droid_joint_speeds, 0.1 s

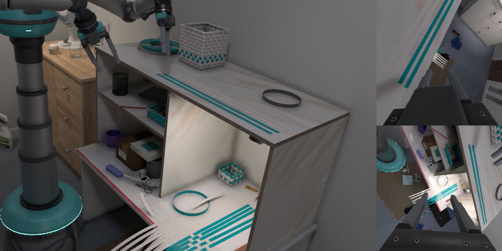R joints 91 18 -93 97 -86 60 -76, 393 119 1166, 3 46 -89, 45 79 42, 59. L joints -10 61 32 115 77 -87 47, 374 382 1173, 49 -21 -85, 47 -75 46, 39. Torso joints 436. Camera 1448 -496 1569, -64 62 -45, 65 75 11

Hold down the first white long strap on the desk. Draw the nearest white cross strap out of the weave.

[-0.33, 0.03, -0.10, 0.05, -0.43, -0.52, 0.46, 0.30, 0.11, -0.23, -0.53, 0.15, -0.62, 0.39, 0.87, 0.59, 0.000]
